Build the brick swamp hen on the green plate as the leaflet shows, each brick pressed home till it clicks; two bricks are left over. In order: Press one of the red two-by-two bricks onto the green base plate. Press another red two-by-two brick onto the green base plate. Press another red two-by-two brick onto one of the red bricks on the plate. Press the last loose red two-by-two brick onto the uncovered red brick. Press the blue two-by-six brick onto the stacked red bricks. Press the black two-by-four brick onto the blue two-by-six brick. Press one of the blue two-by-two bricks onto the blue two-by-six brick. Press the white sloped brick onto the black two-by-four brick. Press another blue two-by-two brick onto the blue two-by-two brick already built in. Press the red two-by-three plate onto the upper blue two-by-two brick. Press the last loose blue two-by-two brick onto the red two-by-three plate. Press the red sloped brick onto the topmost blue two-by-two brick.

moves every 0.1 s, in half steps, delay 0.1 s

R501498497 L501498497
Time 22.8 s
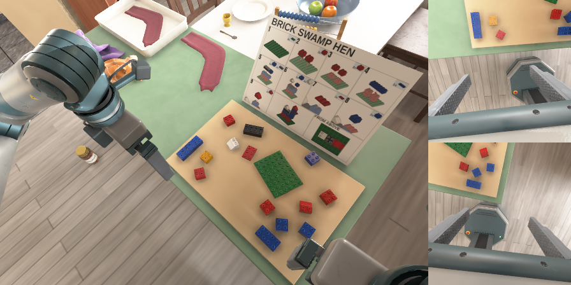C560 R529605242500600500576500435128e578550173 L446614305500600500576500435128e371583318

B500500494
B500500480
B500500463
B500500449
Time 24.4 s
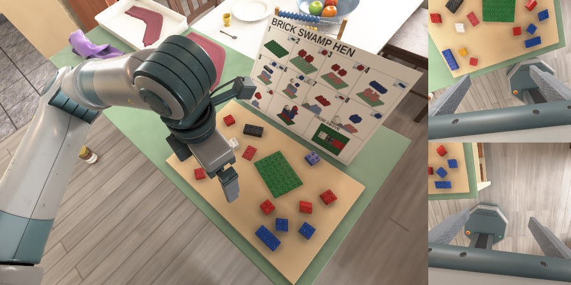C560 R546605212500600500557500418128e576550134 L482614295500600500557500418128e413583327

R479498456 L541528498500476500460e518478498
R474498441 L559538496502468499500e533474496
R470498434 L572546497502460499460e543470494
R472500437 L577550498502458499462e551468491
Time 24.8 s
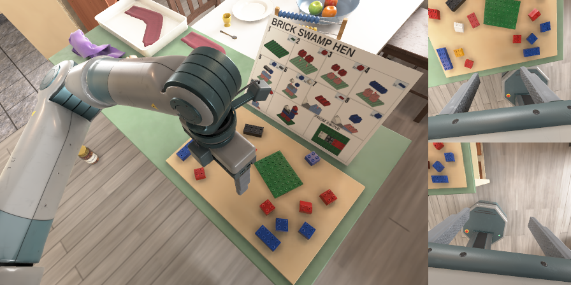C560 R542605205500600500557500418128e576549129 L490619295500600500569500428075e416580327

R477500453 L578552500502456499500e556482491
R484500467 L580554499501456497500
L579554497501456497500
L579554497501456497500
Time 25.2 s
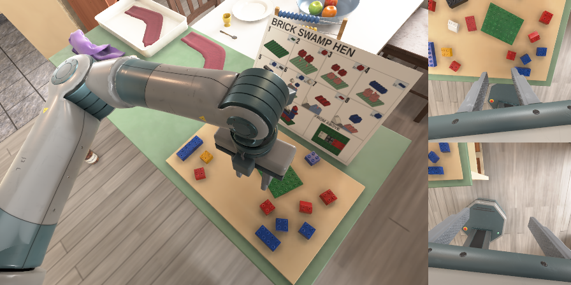C560 R539605197500600500557500418128e576549122 L505629295499600500586501450050e426576325

R498498497 L580554499501456497500
L579554497502456499500
L579554497502456499500
L579552497501456497500
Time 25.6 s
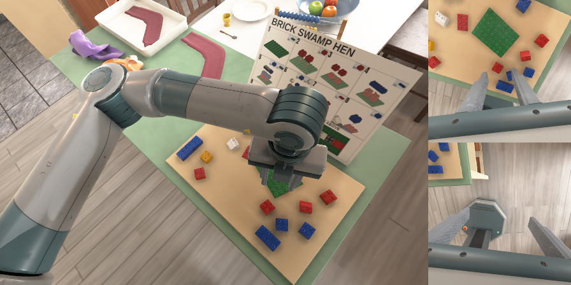C560 R539605197500600500557500418128e576549122 L519639295499600500597501475050e438581323

L580554499501456497500
L580554499501456497500
L579554497502456499500
L579552497501456497500
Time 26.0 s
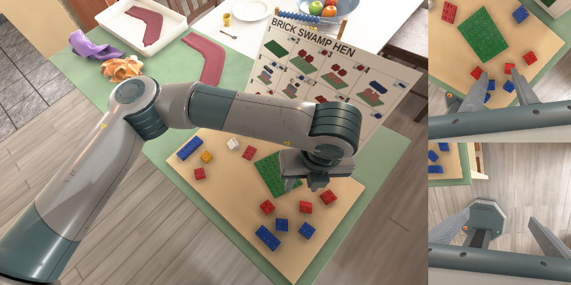C560 R539605197500600500557500418128e576549122 L534649296499600500600501503050e451586318

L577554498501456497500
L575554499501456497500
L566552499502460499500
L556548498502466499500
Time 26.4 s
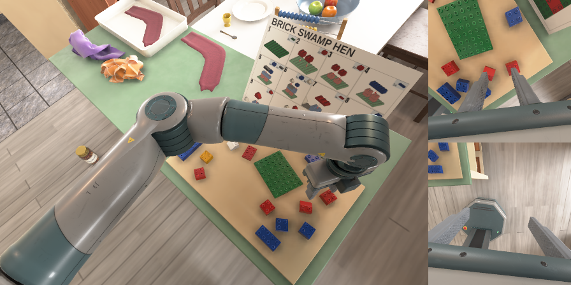C560 R539605197500600500557500418128e576549122 L548659296499600500595501530050e463591311

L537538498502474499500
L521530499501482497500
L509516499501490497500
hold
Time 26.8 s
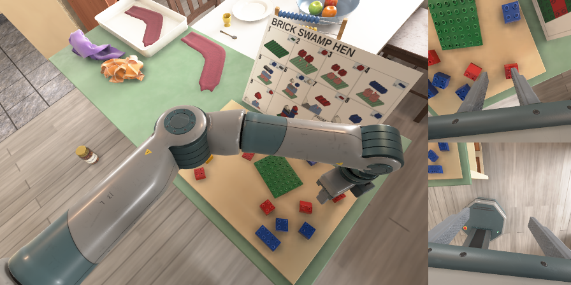C560 R539605197500600500557500418128e576549122 L555667296499600500590501545050e470595306

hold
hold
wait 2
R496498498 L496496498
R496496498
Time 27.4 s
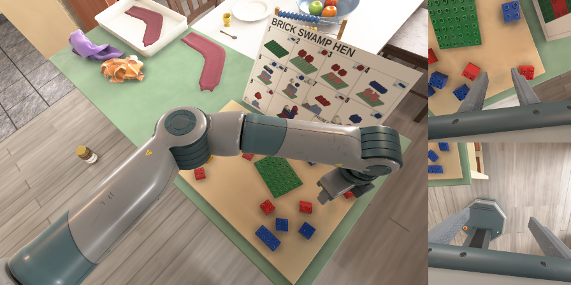C560 R539605197500600500557500418128e576549121 L555667296500600500589500545050e470595306

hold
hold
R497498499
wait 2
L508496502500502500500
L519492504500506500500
